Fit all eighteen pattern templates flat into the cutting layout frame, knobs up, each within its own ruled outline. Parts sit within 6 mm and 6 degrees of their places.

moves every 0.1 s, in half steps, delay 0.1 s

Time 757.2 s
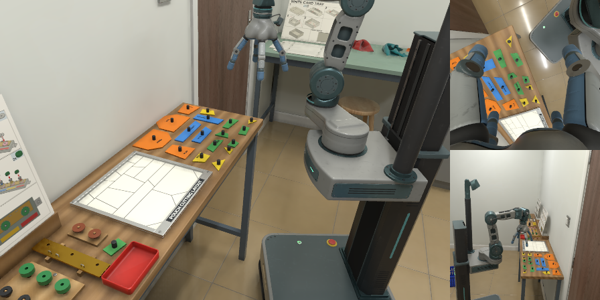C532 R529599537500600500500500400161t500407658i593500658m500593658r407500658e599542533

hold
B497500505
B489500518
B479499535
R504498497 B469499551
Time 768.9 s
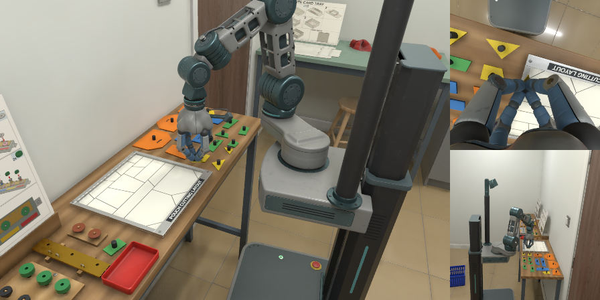C532 R477648467500600500429500429006t500488656i513500657m500513657r487500657e528544500

R452500371500432500500
R452500371498432500500
R454500371498434500500
R456500371498434502500e442532417
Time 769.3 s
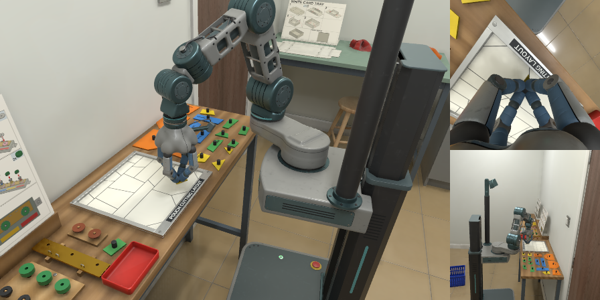C532 R466648436501600500477500403006t500488656i513500657m500513657r487500657e513548483

R457502377498436502500e446534416
R461504388498440502500e451536420
R470512411500452502500t500512493r521500486
R480522440500468502500
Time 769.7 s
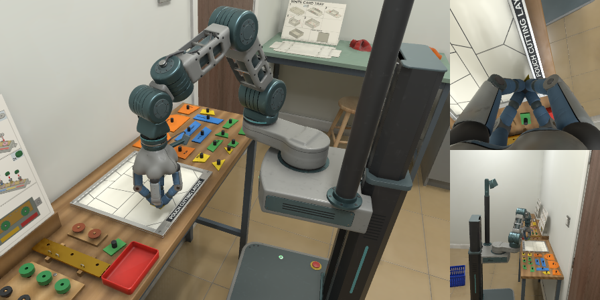C532 R459650416500600501514501401006t500488656i513500657m500513657r487500657e502556466

R490526469498484500500
R494526489
R498518500
hold
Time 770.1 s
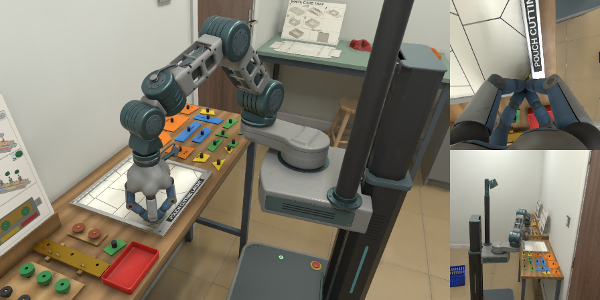C532 R457655412501600500521500402006t500488656i513500657m500513657r487500657e499559462

R502500502
hold
hold
R502498500500504500500
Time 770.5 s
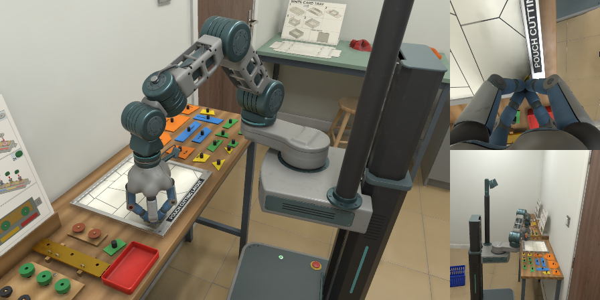C532 R457655412500600500521500402006t500488656i513500657m500513657r487500657e499558462

R502496498500506500500
R502498498
R500502498500502500500
R500508500
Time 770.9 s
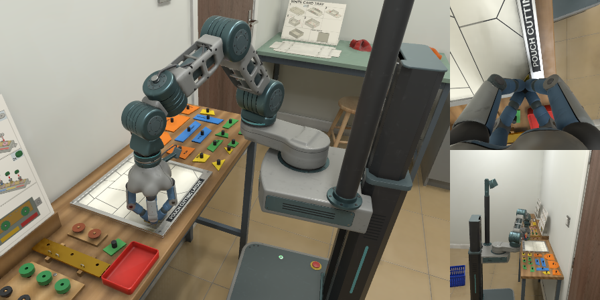C532 R458655412500600500518500402006t500488656i513500657m500513657r487500657e499558462

R500512500
R503510494
R506506487
hold
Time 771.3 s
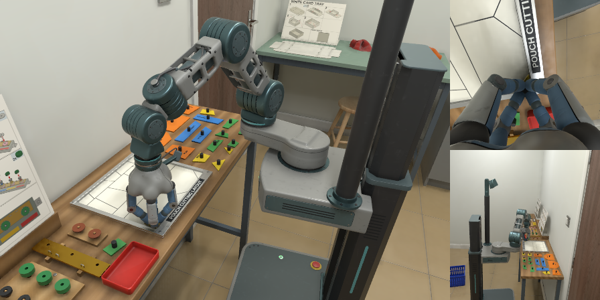C532 R458656411500600500518500402006t500488656i513500657m500513657r487500657e499559461

hold
hold
R503500496t500506497i489500494m500489494r511500494
R501498496t500501500i501500500m500501500r501500500
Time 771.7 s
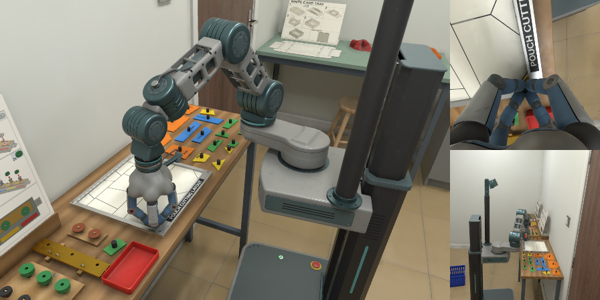C532 R458656410500600500518500402007t500487656i513500657m500513657r487500657e499559460

R501496496t500498500i502500500m500502500r498500500
Rt500496500i504500500m500504500r496500500
R502498498t500495499i504500499m500504499r496500499
R502498500
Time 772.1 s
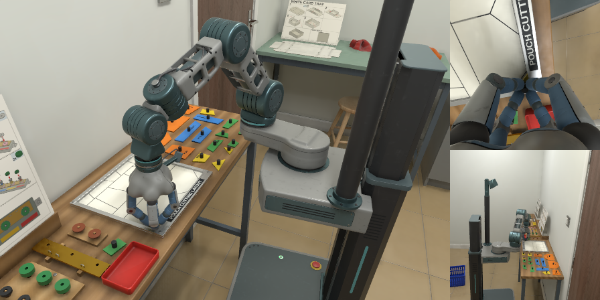C532 R458656410500600500518500402014t500483656i516500657m500517657r484500657e499559460

R500494502t500498500i503500500m500503500r497500500
R498492502t500498501i502500501
R498488502500502500500i502500501m500502501r498500501
R503482506500504500500
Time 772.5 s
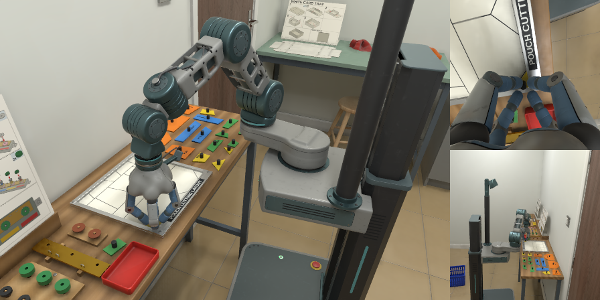C532 R458654410500600500518500402020t500481657i519500657m500519657r481500657e500558461

R509472519500512500500
R517466536500524500500
R531470564500544500500r499500500
R544480589500562500500
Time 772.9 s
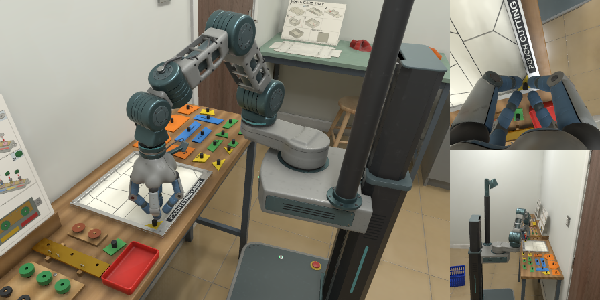C532 R463648420500600500494500400021t500480657i520500657m500520657r480500657e505554468

R553488606500574500500
R555496612500578500500
R555500612502578498500
R556500614502580498500
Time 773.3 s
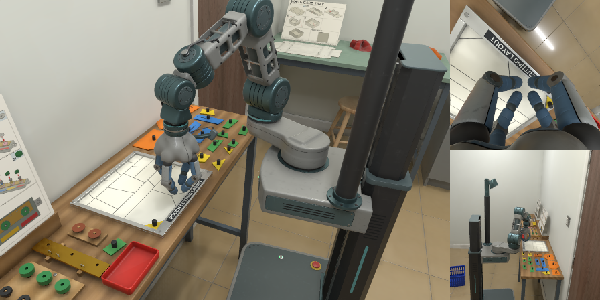C532 R474647440499600500448499415021t500480657i520500657m500520657r479500657e518547486

R556500614500580498500
R558500613500580498500
R558500613500580498500
R556500614502580498500
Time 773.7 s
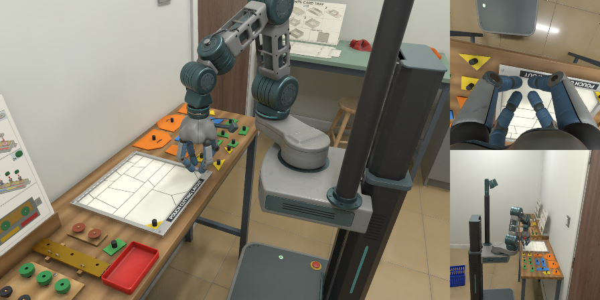C532 R486647464499600499409499458021t500480657i520500657m500520657r479500657e534543502

R556500614502580498500
R556500614502578498500
R555500612500578498500
R555500610500576500500e591500520
